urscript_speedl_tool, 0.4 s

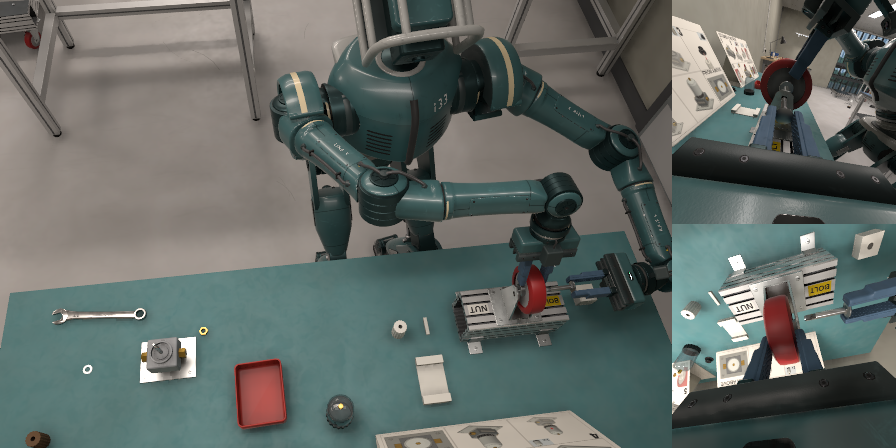R 406 985 413, 4 94 -34, 99 0 11, 32. L 513 1035 414, -99 -2 -13, -13 0 99, 22. Base. Camera 1204, 2 88 47, 100 -2 0

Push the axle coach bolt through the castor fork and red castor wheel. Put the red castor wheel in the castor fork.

speedl(in_tool([0.008, 0.001, 0.022, 0.00, 0.00, 0.00]), a=5) # right
rq_move(255) # right
speedl(in_tool([0.000, 0.000, 0.000, 0.00, 0.00, 0.00]), a=5) # left
rq_move(255) # left
set_base([0.000, 0.000, 0.000])
